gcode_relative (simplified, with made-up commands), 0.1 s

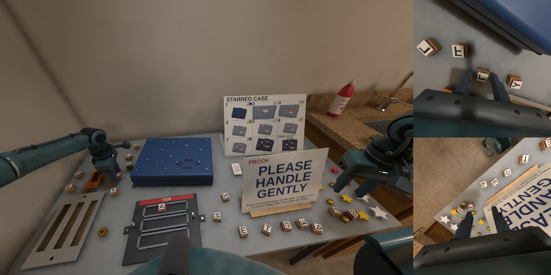R 271 -434 187, 0 0 -100, 44 90 0, 42. L 566 310 29, 0 -1 -100, -99 -14 0, 42. Base. Camera 114 -14 549, 77 -12 -62, -16 -99 0

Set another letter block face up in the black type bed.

T2 G91 G1 X-0.1 Y-0.2 Z-0.7
